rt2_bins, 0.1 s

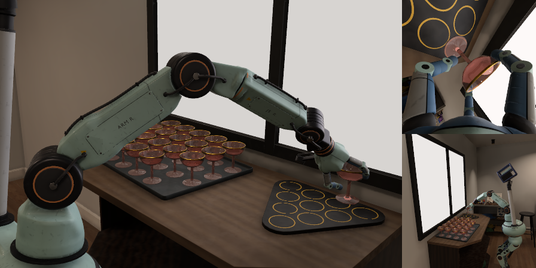R 699 -322 136, 69 -13 -71, 70 -14 70, 79, tips 0 -32 147, 47 26 148, -48 27 148. Base. Camera -383 -818 581, 67 69 -28, 72 -70 2

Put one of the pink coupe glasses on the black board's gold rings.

0 136 120 123 128 128 123 140 128 128 128 128 128 128 128 128 128 128 128 128
